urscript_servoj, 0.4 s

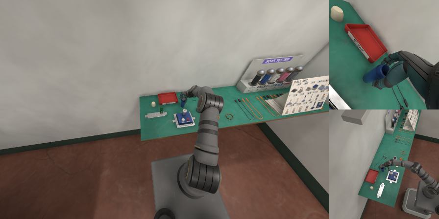R joints 25 60 10 68 28 23 -55, 642 -141 864, 0 0 -100, 99 16 0, 51, tips 12 7 105, 20 71 105, 5 71 106. Torso joints 591. Base. Camera 15 144 1558, 62 -12 -78, -18 -98 0
servoj([0.4449, 1.0511, 0.1704, 1.1841, 0.4814, 0.3944, -0.9591])
rq_move(93)
set_thumb([0.012, 0.007, 0.105])
set_index([0.020, 0.071, 0.105])
set_middle([0.005, 0.071, 0.106])
set_torso([0.591])
set_base([0.000, 0.000, 0.0000])

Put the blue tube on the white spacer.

servoj([0.4452, 1.0545, 0.1714, 1.1817, 0.4813, 0.3929, -0.9604])
rq_move(119)
set_thumb([0.012, 0.011, 0.105])
set_index([0.020, 0.066, 0.105])
set_middle([0.005, 0.066, 0.106])
